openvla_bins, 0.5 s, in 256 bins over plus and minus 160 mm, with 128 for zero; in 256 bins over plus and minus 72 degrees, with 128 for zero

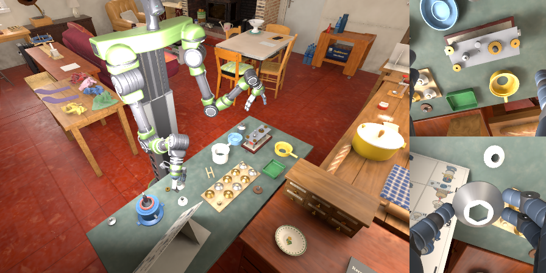R -126 238 1059, 4 75 66, 24 -65 72, 51, tips 0 -34 146, 12 35 147, -12 33 147. L 349 -211 1449, 3 75 66, 91 -29 29, 126, tips 0 75 145, 12 -74 147, -12 -74 147. Base. Camera 1875, -3 -75 -66

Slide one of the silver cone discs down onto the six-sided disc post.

41 122 107 128 135 134 73 128 128 128 128 128 128 128 128 128 128 128 128 128 128 128 255 128 128 128 128 128 128 128 128 128 128 128 128
